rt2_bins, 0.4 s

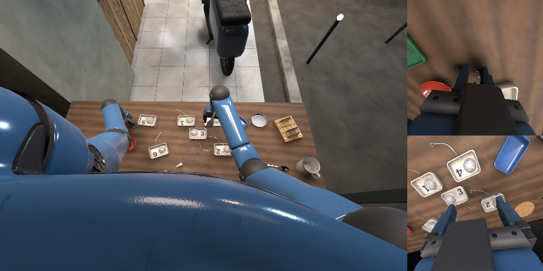R 491 40 962, 0 0 -100, 0 -100 0, 94. L 423 542 812, 0 0 -100, 94 -34 0, 30. Base. Camera 86 12 1734, 38 8 -92, 22 -98 0

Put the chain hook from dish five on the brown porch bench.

0 128 128 128 128 128 128 0 128 128 149 128 128 128 174 128 128 128
